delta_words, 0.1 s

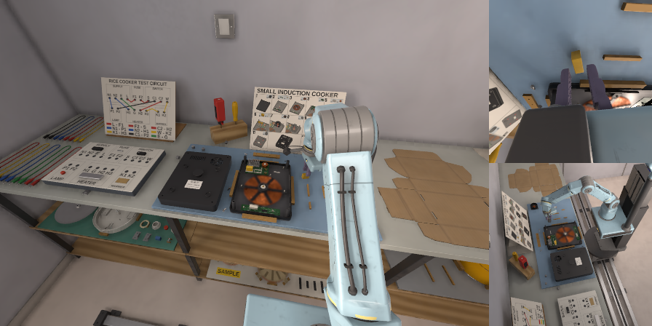R 257 544 572, 0 100 -1, 10 -1 -99, 23. Base. Camera 599, 0 67 74, 100 0 0

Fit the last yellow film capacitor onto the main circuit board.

R right 1 down 17 near 3 cw 1
